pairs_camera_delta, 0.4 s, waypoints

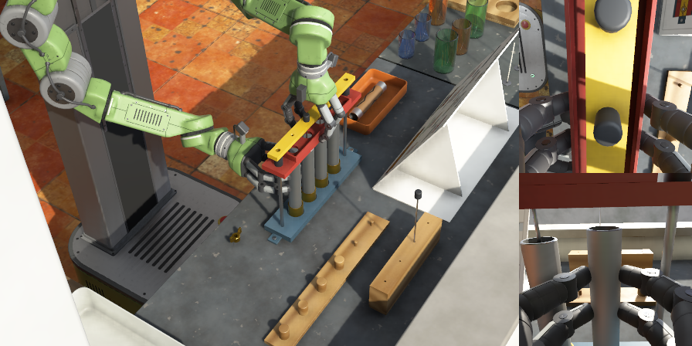R 65 7 1846, 82 40 -40, -57 60 -56, 20, tips 18 -18 146, 18 18 146, -18 17 146, -18 -18 146. L 113 -99 1822, 6 70 71, 82 38 -44, 50, tips 18 33 146, 18 -33 146, -18 -33 147, -18 33 146. Base. Camera 2147, -6 -70 -71

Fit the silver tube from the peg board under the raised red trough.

R: position x=+0 y=+6 z=+6 grip=-15 thumb thumb_x=+0 thumb_y=+17 thumb_z=-7 index index_x=+0 index_y=-24 index_z=-11 middle middle_x=+0 middle_y=-23 middle_z=-10 ring ring_x=+0 ring_y=+23 ring_z=-10 | L: position x=+0 y=-1 z=-2 rotation rx=-0.1 ry=+0.0 rz=+0.0 grip=-15 thumb thumb_x=+0 thumb_y=-19 thumb_z=-5 index index_x=+0 index_y=+25 index_z=-8 middle middle_x=+0 middle_y=+25 middle_z=-8 ring ring_x=+0 ring_y=-26 ring_z=-8 | base forward=+0 left=+0 turn_left=+0.0
